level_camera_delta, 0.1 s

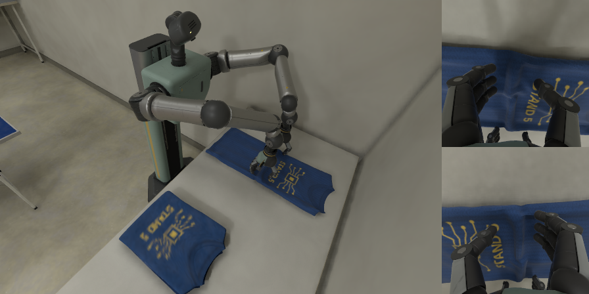R 272 889 654, -1 100 -1, -84 0 55, 66, tips 0 -43 145, 23 41 147, 0 41 147, -23 41 147. L 375 887 813, 1 100 0, 83 -1 -55, 66, tips 0 43 145, 23 -41 147, 0 -41 147, -23 -41 147. Base. Camera 942, 5 74 67, 100 -7 0

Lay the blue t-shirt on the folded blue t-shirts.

R500508501t500501501i500500500m500500500r500500500 L500507500500500500501t500500500i500501500m500500500r500500500 B500500500
